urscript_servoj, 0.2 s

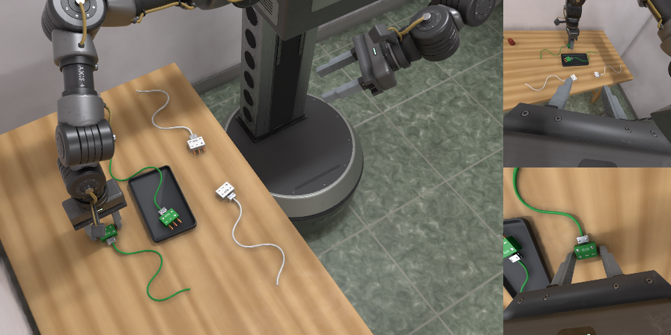R joints 0 105 -28 83 -60 18 85, 310 -737 835, 5 0 -100, 0 -100 0, 46. L joints 110 -7 -91 80 -27 35 -87, 400 -274 1115, -37 -75 -55, -90 44 0, 54. Torso joints 640. Camera 920 -793 1928, -45 31 -84, 53 85 3
servoj([-0.0081, 1.8267, -0.4871, 1.4529, -1.0532, 0.3143, 1.4830]) # right
rq_move(147) # right
servoj([1.9285, -0.1297, -1.5955, 1.3903, -0.4693, 0.6154, -1.5222]) # left
rq_move(130) # left
set_torso([0.640])

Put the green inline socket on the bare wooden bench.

servoj([0.0120, 1.8502, -0.4948, 1.4651, -1.0651, 0.3307, 1.4883]) # right
rq_move(131) # right
servoj([1.9284, -0.1285, -1.5951, 1.3921, -0.4692, 0.6147, -1.5220]) # left
